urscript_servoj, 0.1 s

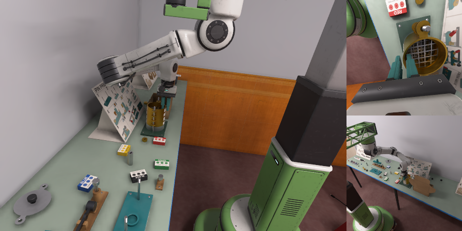R joints -6 64 106 118 -60 -89 -26, 486 -286 139, 0 -1 -100, 100 -1 0, 16. Torso joints 536. Base. Camera 398 707 586, 4 -90 -44, -99 -9 10
servoj([-0.0963, 1.1177, 1.8466, 2.0614, -1.0438, -1.5545, -0.4468])
rq_move(211)
set_torso([0.536])
set_base([0.000, 0.000, 0.0000])

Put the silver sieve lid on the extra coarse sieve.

servoj([-0.0965, 1.1389, 1.8236, 2.0883, -1.0729, -1.5739, -0.4601])
rq_move(143)
set_base([0.000, 0.000, -0.0001])
